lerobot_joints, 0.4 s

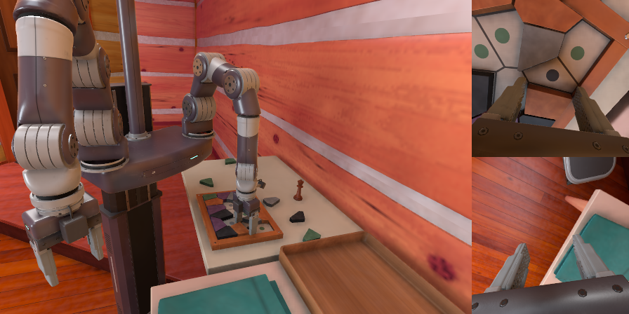R joints 38 18 11 123 0 29 -37, 308 -383 251, -1 0 -100, 1 100 0, 65. L joints -12 24 67 86 -53 5 -43, 334 148 40, 2 7 -100, 96 -28 0, 72. Torso joints 884. Base. Camera 731 -504 614, -53 76 -38, 80 59 5
{"right_j1.pos": 38.0, "right_j2.pos": 17.6, "right_j3.pos": 10.8, "right_j4.pos": 122.9, "right_j5.pos": -0.4, "right_j6.pos": 29.2, "right_j7.pos": -37.2, "right_grip.pos": 69, "left_j1.pos": -11.6, "left_j2.pos": 23.6, "left_j3.pos": 66.6, "left_j4.pos": 86.3, "left_j5.pos": -52.5, "left_j6.pos": 5.0, "left_j7.pos": -42.5, "left_grip.pos": 76, "t1.pos": 883.7, "forward.pos": 0.0, "left.pos": 0.0, "turn_left.pos": 0.0}

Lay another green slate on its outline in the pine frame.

{"right_j1.pos": 38.0, "right_j2.pos": 17.5, "right_j3.pos": 10.8, "right_j4.pos": 122.9, "right_j5.pos": -0.4, "right_j6.pos": 29.2, "right_j7.pos": -37.1, "right_grip.pos": 69, "left_j1.pos": -8.3, "left_j2.pos": 18.4, "left_j3.pos": 66.7, "left_j4.pos": 91.3, "left_j5.pos": -53.1, "left_j6.pos": 5.0, "left_j7.pos": -43.4, "left_grip.pos": 79, "t1.pos": 883.7, "forward.pos": -0.2, "left.pos": 0.0, "turn_left.pos": 0.0}
